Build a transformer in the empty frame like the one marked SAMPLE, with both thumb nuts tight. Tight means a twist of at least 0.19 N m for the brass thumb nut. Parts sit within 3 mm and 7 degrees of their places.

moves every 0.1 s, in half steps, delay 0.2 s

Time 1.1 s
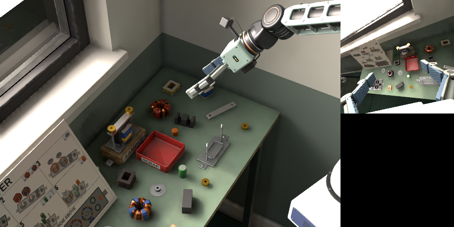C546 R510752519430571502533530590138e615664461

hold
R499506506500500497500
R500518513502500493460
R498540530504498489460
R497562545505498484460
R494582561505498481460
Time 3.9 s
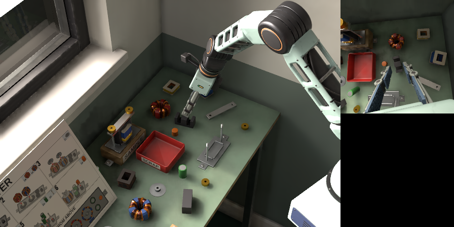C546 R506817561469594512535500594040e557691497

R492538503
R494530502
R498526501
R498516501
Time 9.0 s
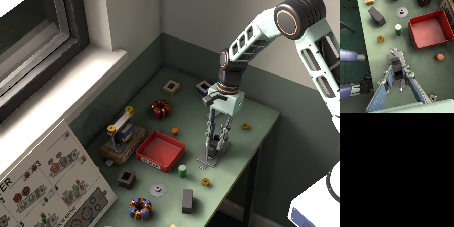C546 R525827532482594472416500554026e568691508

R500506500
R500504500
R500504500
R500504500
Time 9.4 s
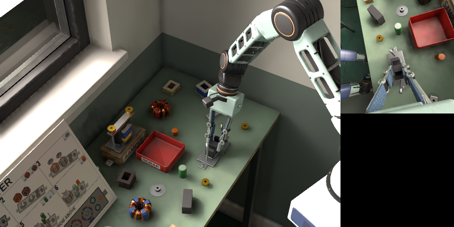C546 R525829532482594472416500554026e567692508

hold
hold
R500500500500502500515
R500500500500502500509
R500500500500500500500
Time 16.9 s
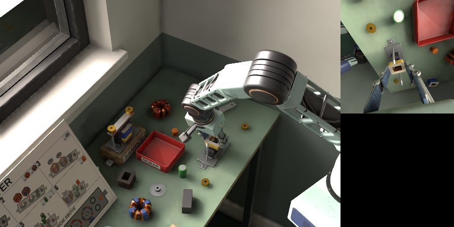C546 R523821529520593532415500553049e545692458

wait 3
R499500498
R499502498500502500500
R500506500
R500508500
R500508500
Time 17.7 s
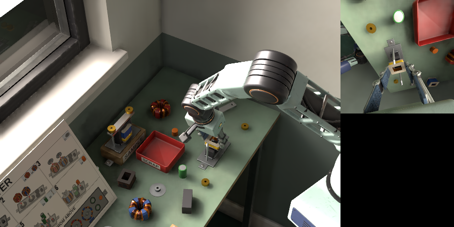C546 R523821529520593532416500554049e544692458

R500508500
R500508500
R500508500
R500508500
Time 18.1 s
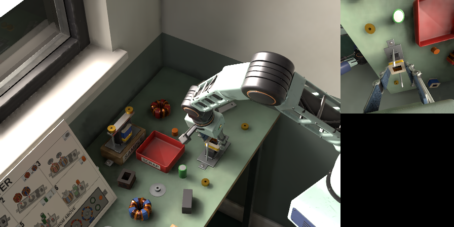C546 R523823529520593532416500554049e543694458

R500510500
R500510500
R500508500
R500508500
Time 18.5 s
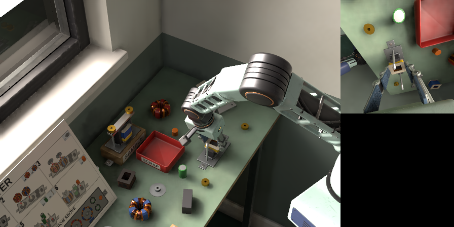C546 R523824529520593532416500554049e542695459

R500508500
R500508500
R500508500
R500508500
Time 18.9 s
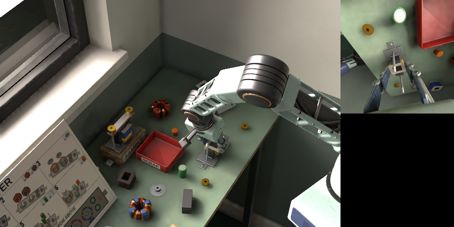C546 R523827529520593532416500554049e541696459

hold
hold
R500502500500500500514
R500502500500500500510
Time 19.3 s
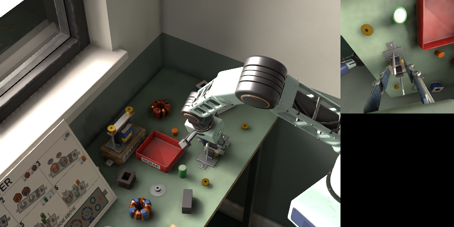C546 R523828529520593532416500554049e540697459

hold
hold
R500496500
R500484500
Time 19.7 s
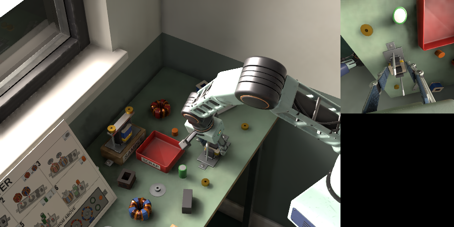C546 R523828529520593532416500554060e540697459

R500468500
R500446503500502500500
R499430511
R496430536500506500500
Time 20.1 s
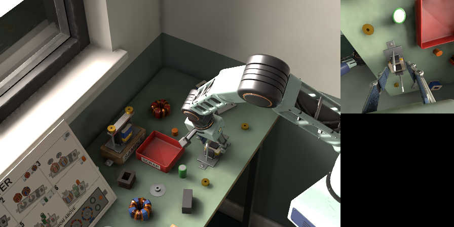C546 R523825529520593532416499554060e542695458

R493442566500510500504
R489460597497514500500
R487476617498514501500
R489494625500514500500
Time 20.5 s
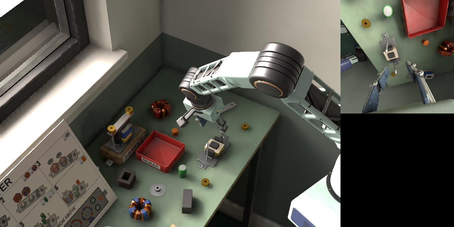C546 R522810537521593531418499558060e548689461

R488504624500514500500
R486516625501514502500
R489524623501514502500
R492532613500514503500
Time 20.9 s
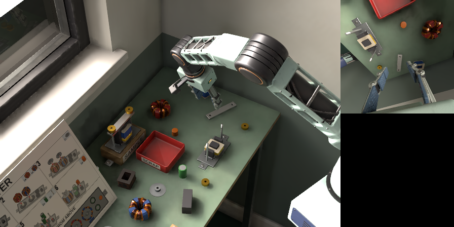C546 R520807563525593527425501567064e542699480

R493538602501512504500
R496540582502508503500
R496542559502506503500
R497534532501504502500
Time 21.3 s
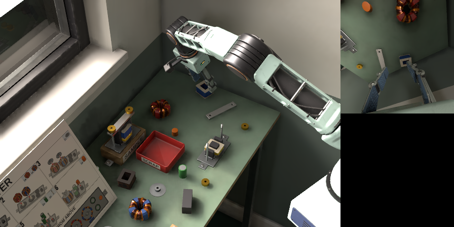C546 R518814588527593523433501574064e539716501

R501522514501502502500
R501512504
hold
hold
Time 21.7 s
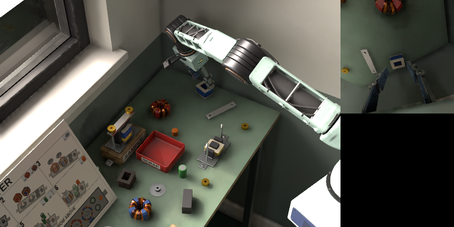C546 R518821597527594522436500577064e540726509

hold
hold
R500506503
R500514503
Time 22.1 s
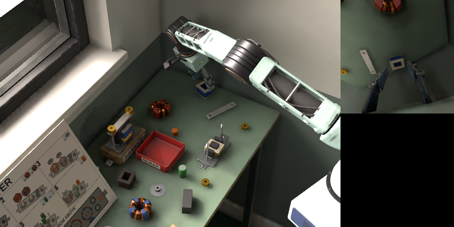C546 R518822597527594523436500577064e540726509

R502524503
R502530503
R504528505
R504524502
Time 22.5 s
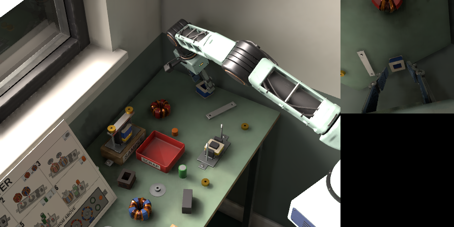C546 R518825598527594523436500577064e539728510

R503516500
R501508502
hold
hold
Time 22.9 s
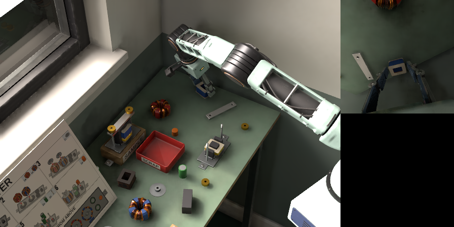C546 R519830598527594523436500577064e539731511

hold
R500500500502500499476
hold
hold
hold
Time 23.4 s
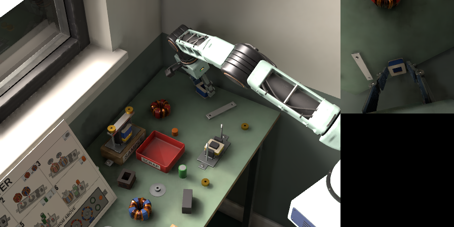C546 R519830598527593524436499577058e539731511

hold
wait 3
R500488500
R500470497
R500442487501498502500
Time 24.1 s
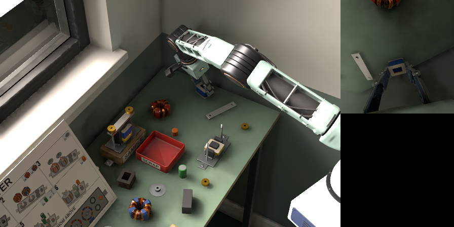C546 R519830599527593524436499577050e539731511

R500422474500496500500
R503416449500492500500
R505422425499490498500
R507432405499490498500e505414412
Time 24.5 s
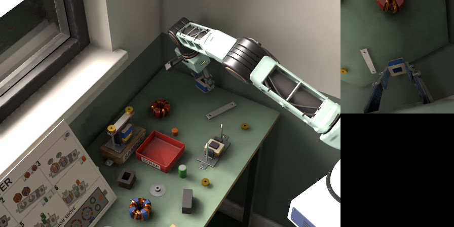C546 R519821597526593524435498576050e540722506

R507448395499490498500
R508462390500488497500
R507472385500488497500
R507484385498488497500
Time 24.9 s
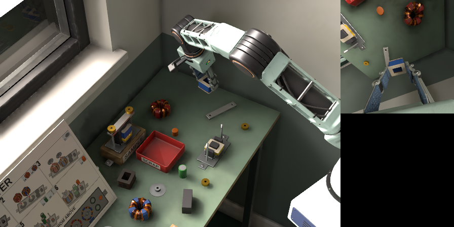C546 R520806579523594526429498570050e542702488

R507496385498488497500
R507510385499488498500
R508524390499488498500
R507540411499488498500
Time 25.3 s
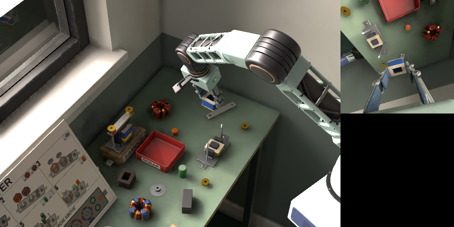C546 R522801551521593529422499562050e548689469

R505554435499492498500
R501558466499496498500
R499556486
R500540497498498501500
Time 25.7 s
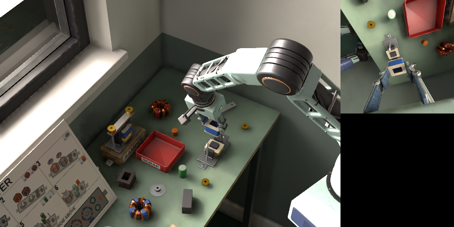C546 R524809531519593531417499555050e550686458

R500524500
R500510500
hold
hold
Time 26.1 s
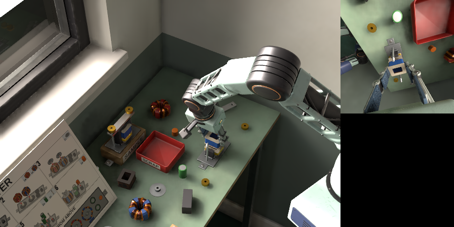C546 R523819530519593530416500554050e546691459

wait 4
R500500500
R502502499
R502506499
R499508498
R500508500
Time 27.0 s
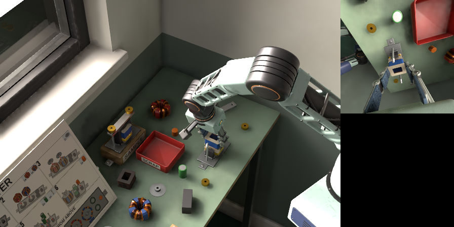C546 R523819530519593530416499554050e546691459

R500506500
R500506500
R500506500
R500506500
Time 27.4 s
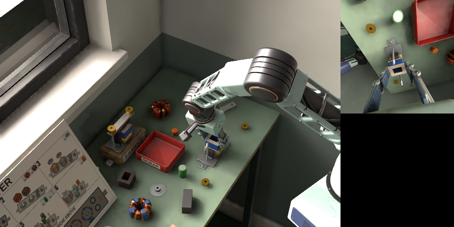C546 R523821529519593530416499554050e545692459

R500506500
R500504500
hold
R500500500
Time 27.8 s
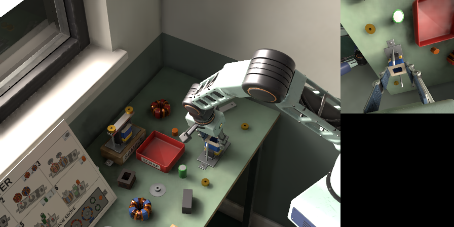C546 R523823529519593530416499554050e544693459

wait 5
R500500500500500500514
R500500500500500500509
hold
hold
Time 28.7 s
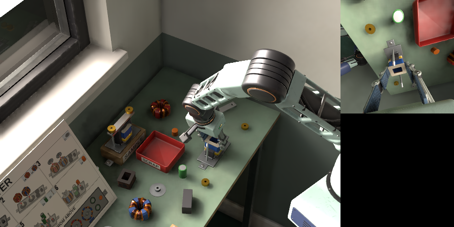C546 R523823529519593530416499554057e544693459

R500492500
R500480500
R499462496500498500500
R496444488498496501500
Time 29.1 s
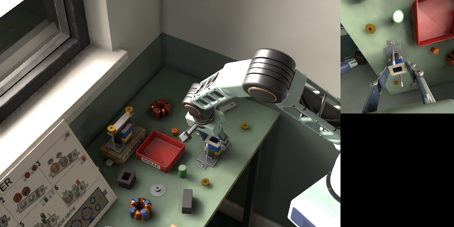C546 R523821529519593530416499554059e544692459

R487442470498490501481
R476452443497482500500
R463472417497478500500
R457490399498476501500
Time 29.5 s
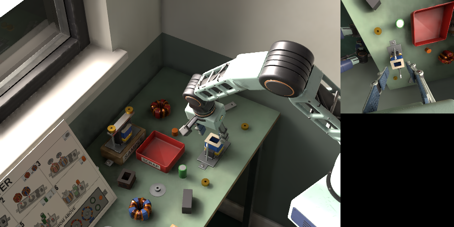C546 R521810525516594530413499549056e551686456

R453508392498474501500
R453520392497474500500
R454530396497474500500
R457534406496476501500
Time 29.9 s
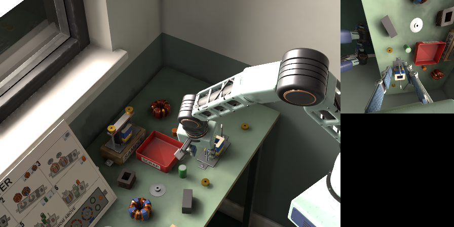C546 R513808506510594531406499534040e558682446

R464536421496480501500
R473536440496484501500
R484532460496486501500
R491524479497490500500
